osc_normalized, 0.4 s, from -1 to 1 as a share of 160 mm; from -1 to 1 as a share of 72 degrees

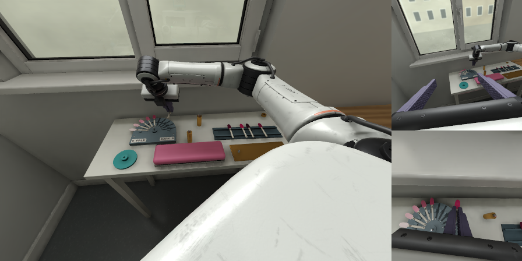R 604 -283 105, 37 -35 -86, -68 -73 1, 6. L 327 237 367, 70 -64 -33, -67 -74 2, 128. Base. Head -40 45. Camera 133 -52 468, 55 -45 -71, -64 -77 0

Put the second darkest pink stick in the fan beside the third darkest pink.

[0.313, 0.241, -0.174, -0.001, 0.001, -0.007, 1.00, 0.000, 0.000, 0.000, 0.000, 0.000, 0.000, -1.00, 0.000, 0.000, 0.000, 0.000, 0.000]
